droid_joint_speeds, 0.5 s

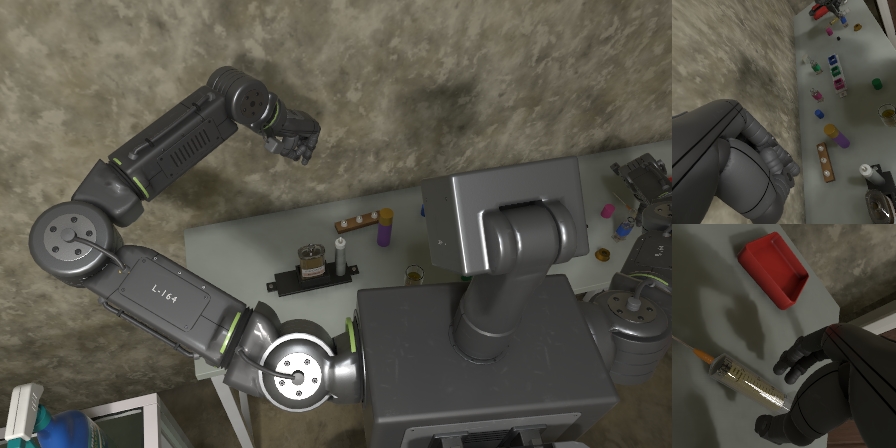R joints 73 50 -104 33 63 -61 82, 529 -640 913, -13 -5 -99, 13 -99 3, 38, tips 13 14 104, 20 64 105, 5 65 105, -9 34 56, -18 33 50. L joints 131 62 -110 112 119 -62 -10, 458 185 1255, 0 0 -100, -54 84 0, 0, tips 17 -37 67, 14 -40 105, 5 -37 63, -8 -34 56, -18 -33 50. Torso joints 814. Base. Camera -214 187 1902, 63 -6 -78, -9 -100 0

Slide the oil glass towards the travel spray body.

[0.10, 0.10, -0.08, 0.18, 0.00, -0.01, 0.08, 0.53, 0.000, 0.000, 0.000, 0.000, 0.000, 0.000, 0.000, 0.000, 0.000, 0.000, 0.000, 0.000, 0.000, 0.000, 0.000, 0.00, 0.00, 0.00, 0.00, 0.00, 0.00, 0.00, 1.00, 0.000, 0.000, 0.000, 0.000, 0.000, 0.000, 0.000, 0.000, 0.000, 0.000, 0.000, 0.000, 0.000, 0.000, 0.000, 0.000, 0.000, 0.000, 0.000]
